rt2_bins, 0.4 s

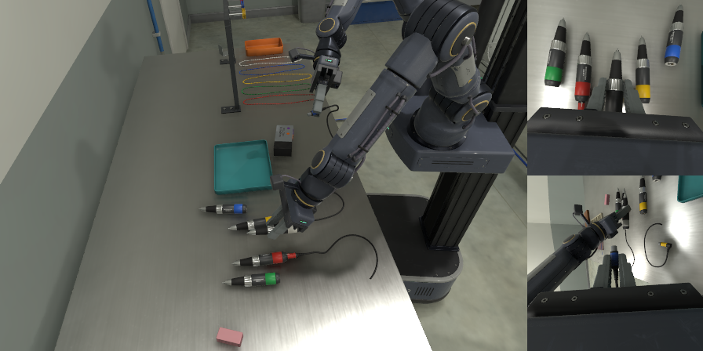R 417 269 1079, 15 86 -49, 15 -51 -85, 10. L 515 511 904, 57 10 -82, 20 -98 2, 25. Camera 451 1033 1592, 10 -71 -70, -99 -10 -5

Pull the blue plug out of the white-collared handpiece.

0 129 123 132 151 171 112 255 132 131 104 129 128 127 255
